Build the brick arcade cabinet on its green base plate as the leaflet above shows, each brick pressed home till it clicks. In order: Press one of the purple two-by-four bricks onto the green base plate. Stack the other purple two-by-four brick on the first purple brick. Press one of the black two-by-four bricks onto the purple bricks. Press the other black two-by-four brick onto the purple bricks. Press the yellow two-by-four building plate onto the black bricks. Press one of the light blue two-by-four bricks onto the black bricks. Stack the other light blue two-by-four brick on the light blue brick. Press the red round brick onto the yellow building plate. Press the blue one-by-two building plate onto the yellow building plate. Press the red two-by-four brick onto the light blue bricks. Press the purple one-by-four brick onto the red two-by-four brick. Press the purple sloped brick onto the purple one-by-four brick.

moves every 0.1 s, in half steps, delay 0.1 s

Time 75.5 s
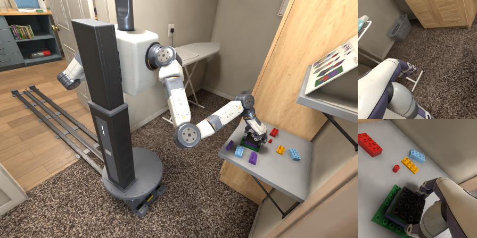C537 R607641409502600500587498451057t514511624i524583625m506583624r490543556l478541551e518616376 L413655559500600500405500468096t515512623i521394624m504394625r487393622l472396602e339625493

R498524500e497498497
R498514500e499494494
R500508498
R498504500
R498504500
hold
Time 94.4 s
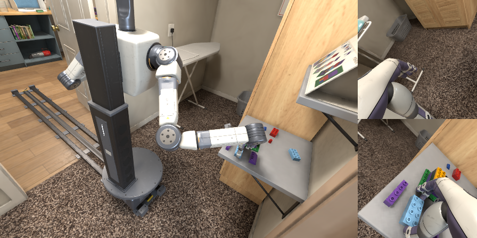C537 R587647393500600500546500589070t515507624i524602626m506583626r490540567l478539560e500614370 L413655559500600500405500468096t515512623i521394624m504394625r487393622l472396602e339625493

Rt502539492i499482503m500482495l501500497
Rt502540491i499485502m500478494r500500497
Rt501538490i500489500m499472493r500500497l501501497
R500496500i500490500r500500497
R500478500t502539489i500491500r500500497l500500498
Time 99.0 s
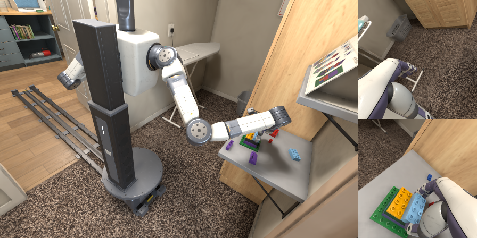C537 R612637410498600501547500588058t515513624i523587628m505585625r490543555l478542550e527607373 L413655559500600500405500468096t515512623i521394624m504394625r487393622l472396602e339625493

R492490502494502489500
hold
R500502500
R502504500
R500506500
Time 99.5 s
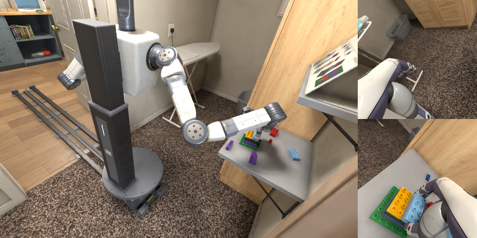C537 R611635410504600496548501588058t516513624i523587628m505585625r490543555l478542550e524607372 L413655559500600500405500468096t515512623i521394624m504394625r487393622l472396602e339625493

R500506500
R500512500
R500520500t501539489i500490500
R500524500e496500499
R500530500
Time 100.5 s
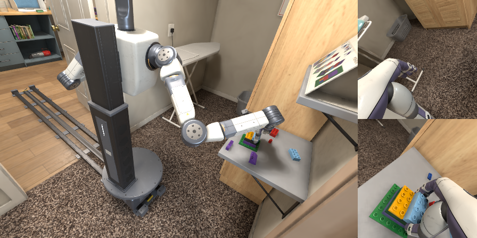C537 R611639410505600497548500588058t515513624i523586628m505584625r490543555l478542550e523608373 L413655559500600500405500468096t515512623i521394624m504394625r487393622l472396602e339625493

R500500500
R502494500
R500490500
hold
hold
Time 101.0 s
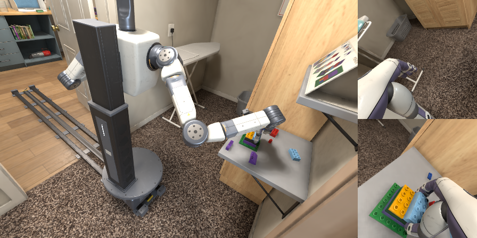C537 R611638410504600497548501588058t515513624i523587628m505585625r490543555l478542550e523608372 L413655559500600500405500468096t515512623i521394624m504394625r487393622l472396602e339625493

hold
hold
R500494500
R500488500
hold
hold
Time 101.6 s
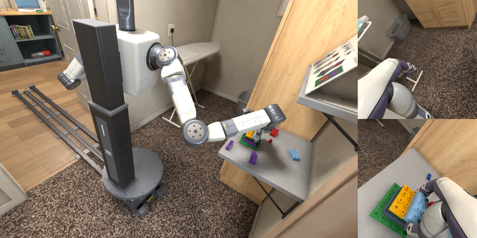C537 R611636410504600497548501588058t515513624i523587628m505585625r490543555l478542550e524607372 L413655559500600500405500468096t515512623i521394624m504394625r487393622l472396602e339625493

hold
R498500502496502499500
R497500503493504497500
R497502503
R498506500
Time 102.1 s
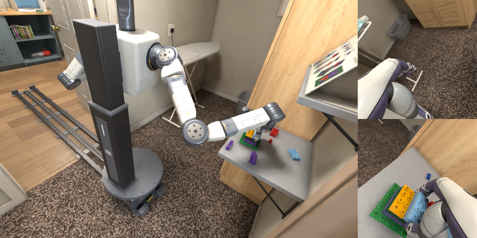C537 R611636410505600494549503587058t515513624i523587628m505585625r490543555l478542550e523607372 L413655559500600500405500468096t515512623i521394624m504394625r487393622l472396602e339625493

R498506502
hold
R498500502
R498502500
R498504500
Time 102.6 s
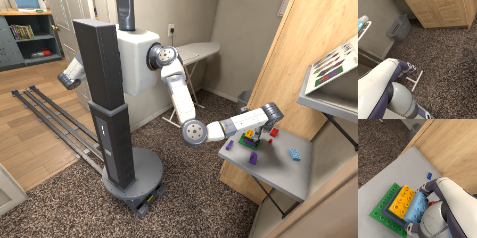C537 R610637411505600493549503587058t515513624i523587628m505585625r490543555l478542550e523607372 L413655559500600500405500468096t515512623i521394624m504394625r487393622l472396602e339625493

R500506500
R502512500
R500520498
R500524498
R500528498
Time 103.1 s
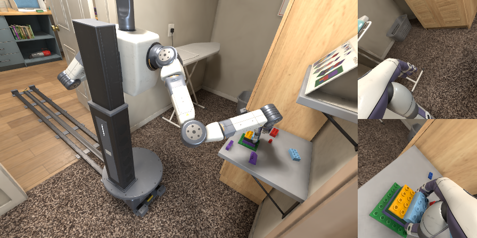C537 R610639411506600494549502587058t515513624i523587628m505585625r490543555l478542550e522608372 L413655559500600500405500468096t515512623i521394624m504394625r487393622l472396602e339625493

R500532498
R500532498497500505500
R502528498
R502526498
R500516498
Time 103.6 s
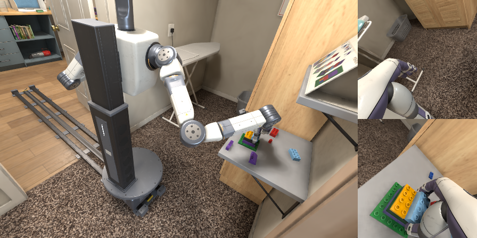C537 R610640411507600494549502587058t515513624i523586628m505584624r490543555l478542550e522609372 L413655559500600500405500468096t515512623i521394624m504394625r487393622l472396602e339625493

R500508498
R502502498
R500498498
R500498498
hold
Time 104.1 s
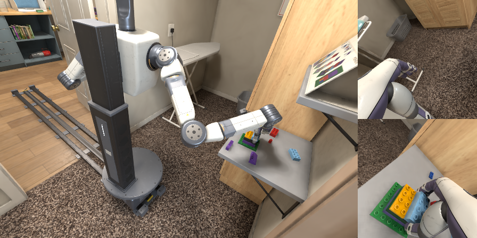C537 R610640411506600493549503587058t516513624i523587628m505585625r490543555l478542550e522608372 L413655559500600500405500468096t515512623i521394624m504394625r487393622l472396602e339625493

hold
hold
R498518502491502494500
R497534503483504487500
R496540501486504491500
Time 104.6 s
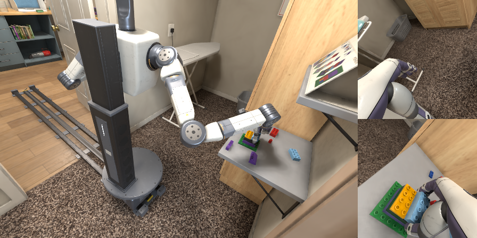C537 R610640411509599489550505586058t515513624i523587628m505584624r490543555l478542550e522608372 L413655559500600500405500468096t515512623i521394624m504394625r487393622l472396602e339625493

R500546500
R502546498
R502532498
R502510498
R502498498
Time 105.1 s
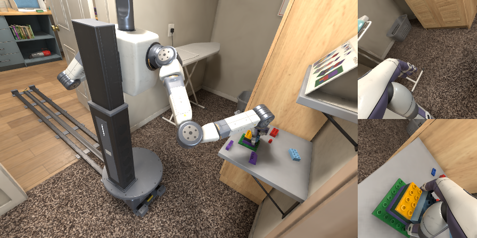C537 R610643411513598485552506585058t514513624i523587628m505585625r490543555l478542550e519610372 L413655559500600500405500468096t515512623i521394624m504394625r487393622l472396602e339625493

R502492500
R500488500
R498490500
R498494500
hold
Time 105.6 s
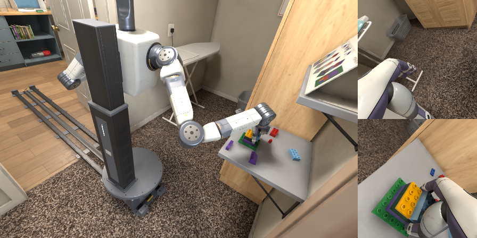C537 R610642411511598485552507585058t515514624i523587628m505585625r490543555l478542550e520609371 L413655559500600500405500468096t515512623i521394624m504394625r487393622l472396602e339625493

hold
Rt501530493i499492500m500481496
R500498500t500510499i500497500m500493499
R500496500t500499500i500501500m500501500
R500494500t500497500i500503501m500503500
R500480500t500497500m500503500
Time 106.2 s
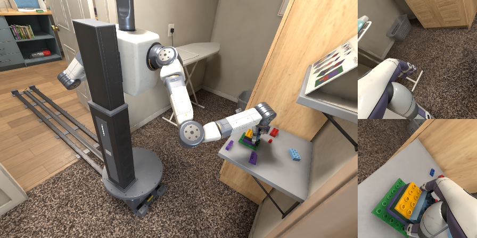C537 R610641411511598485552508585061t515511624i523589628m505587625r490543555l478542550e520609371 L413655559500600500405500468096t515512623i521394624m504394625r487393622l472396602e339625493

R500464500i500502500
R500452500m500499500
R500450500t500496500i501501497m501499500r500497511l501497509
R500466500i501499497
Ri500498498m501500500
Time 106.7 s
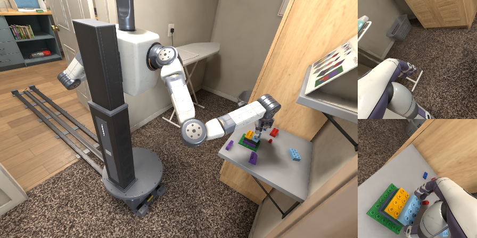C537 R610631411512598485552507585067t515508624i524591627m506588625r490540561l478539555e522606370 L413655559500600500405500468096t515512623i521394624m504394625r487393622l472396602e339625493

Ri500498499r500500502
hold
Rt500506500i500495500m500494500
R502500500505500503500t500512500i500487500m500488500
R504500501509500506500t500512500i500487500m500488500
R504500501512500508500t500511500i500488500m500488500
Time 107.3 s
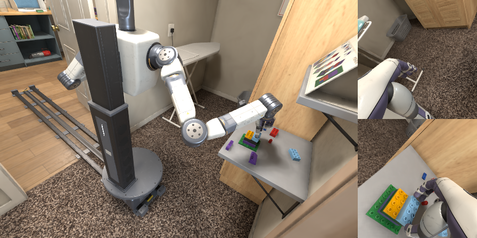C537 R610630411510599487552506585052t515513624i524580625m506580625r490540566l479539559e523605370 L413655559500600500405500468096t515512623i521394624m504394625r487393622l472396602e339625493

R504500501510500508500t500508500i500495500m500495500
R504498501509500506500t500502500i500496500m500496500
R504500501510500508500t500502500i500501500m500498500
R504500499510500508500t500506499i500496499m500496499r500501500
R504500499509500506500t500502500i500498500m500499500
